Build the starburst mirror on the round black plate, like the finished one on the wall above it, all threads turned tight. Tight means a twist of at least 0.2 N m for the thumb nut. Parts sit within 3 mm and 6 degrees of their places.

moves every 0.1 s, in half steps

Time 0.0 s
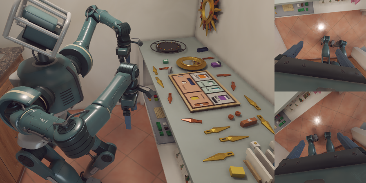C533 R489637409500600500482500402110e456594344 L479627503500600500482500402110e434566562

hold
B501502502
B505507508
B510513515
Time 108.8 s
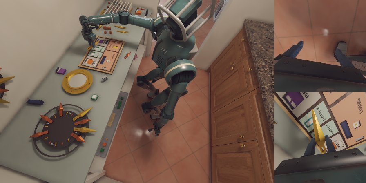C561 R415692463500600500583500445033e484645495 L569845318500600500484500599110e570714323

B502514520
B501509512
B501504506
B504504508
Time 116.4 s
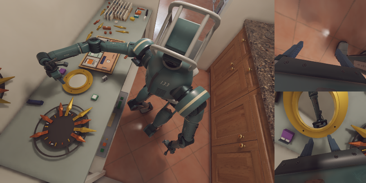C561 R378693379500600500556500417048e442646418 L594845277500600500442500582110e594714280

B478483438
B476481430
B475480427
B475481427
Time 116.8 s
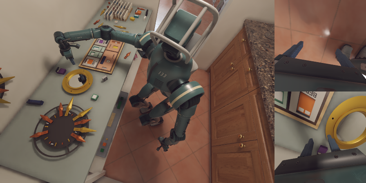C561 R388693427500600500539500408048e458646452 L580845284500600500459500591110e581714287

B476482431
B479484438
B483486450
B488490464
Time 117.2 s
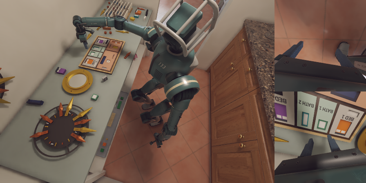C561 R405693468500600500522500402048e479646480 L568844293500600500477500597110e570714296

B494495479
B498497490
R499500498 B500495487
B499488474
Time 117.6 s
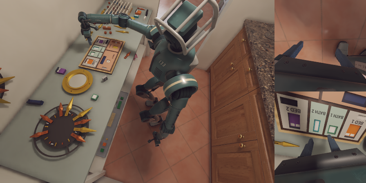C561 R411693478500600500517500401048e485646487 L565845295500600500482500598110e566714299

B497481457
B496475443
B495472433
B495469428
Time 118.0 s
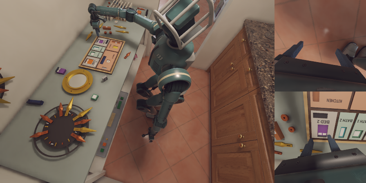C561 R426693512500600500502500400048e501646509 L550845307500600500497500600110e552714310

B494468427
B494469428
B495472433
B496476443
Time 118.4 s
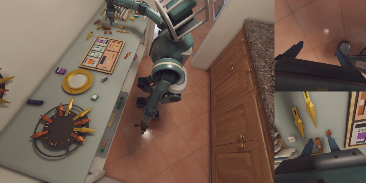C561 R455693553500600500481500402048e527646535 L534844327500600500518500598110e536714329

B497481456
B498487470
B499494485
hold
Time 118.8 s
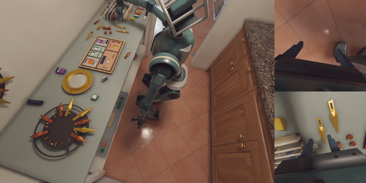C561 R471693570500600500471499404048e541646544 L528844337500600500527500596110e531714339

hold
hold
hold
hold
hold
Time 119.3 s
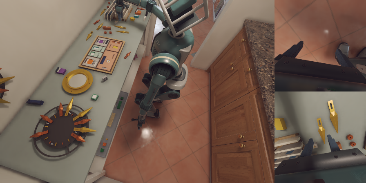C561 R471693569500600500472500404048e541646544 L528845336500600500527500596110e531714339

R500512496
R500526491
R500550491499498498500
R500568496
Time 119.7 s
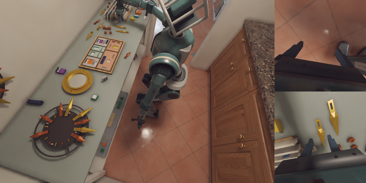C561 R471700568501600500472500404048e542648544 L528845336500600500527500596110e531714339

R499580498
R499576498
R499558498
R500536500
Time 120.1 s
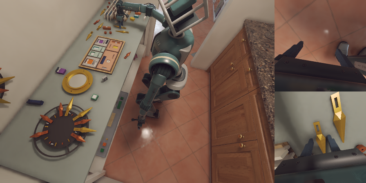C561 R471714567501600500472500404048e541654543 L528845337500600500527500596110e531714339

R500518500
R500506500
hold
R500500500500500500475
hold
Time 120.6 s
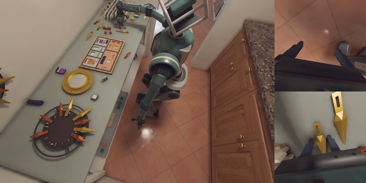C561 R471715567501600500473500404047e541655543 L528845336500600500527500596110e531714339

hold
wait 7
R499500498
hold
hold
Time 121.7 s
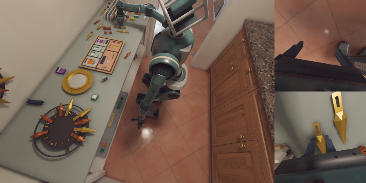C561 R471715567501600500472500404033e541655543 L528845337500600500527500596110e531714339

hold
R498490501
R498476501
R500452500
R502432499
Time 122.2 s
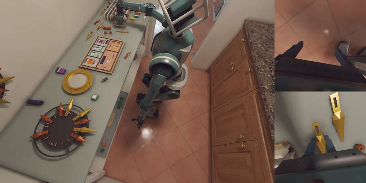C561 R470711567501600500472500404033e541653544 L528845337500600500527500596110e531714339

R500420500
R500422500500504500500
R498438501500512500500
R498458501500522500500
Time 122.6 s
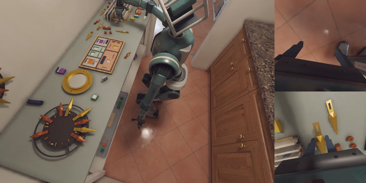C561 R470695567500600500469500405033e541647544 L528845336500600500527500596110e531714339

R496480502500522500500
R496494502501518502500
R498500501501510502500
R500500500
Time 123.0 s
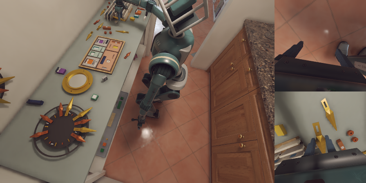C561 R470693567499600500457500410033e541646544 L528845337500600500527500596110e531714339

hold
hold
B500501502
B500505506
B501510513
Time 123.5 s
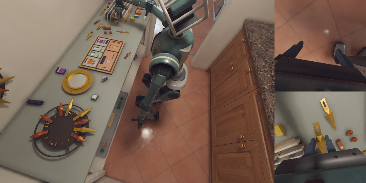C561 R469693566499600500457500410033e540646543 L528844336500600500526500596110e531714338

B502515521
B502520528
B502524534
B502528539
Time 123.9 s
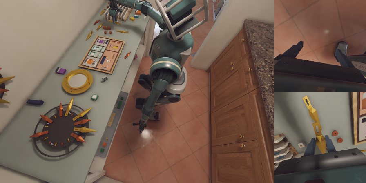C561 R455693550499600500464500407033e528646532 L532844325500600500519500598110e535714327

B502531544
B503534548
B503537551
B503538553
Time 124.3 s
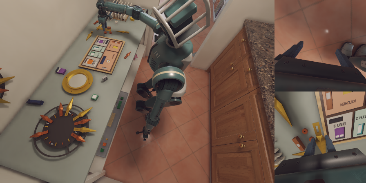C561 R433693519499600500478500403033e508646511 L540844306500600500505500600110e543714309

B502539554
B502538554
B502538553
B503536551
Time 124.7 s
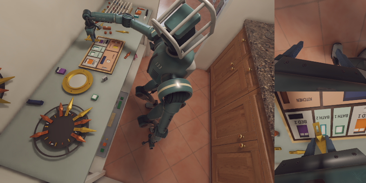C561 R415693480500600500493500400033e489646484 L554845286500600500490500599110e556714289

B503534548
B502531544
B502528540
B502524534
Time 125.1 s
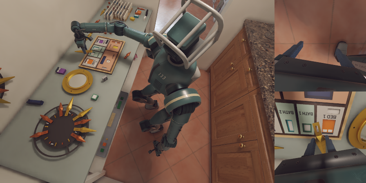C561 R404692445500600500506500400033e477646459 L567845272500600500477500597110e569714275

B502519527
B501514520
B501510514
B501505507
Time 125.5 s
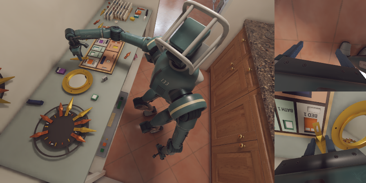C561 R400692428499600500513500401033e472646446 L574845265500600500470500595110e576714269

B503503507
B510505516
B519511531
B527518545
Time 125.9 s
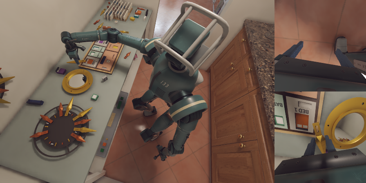C561 R394692416499600499517499402033e466646438 L576844262500600500466500594110e577715266

B534523557
B539526566
B543529572
B545531576
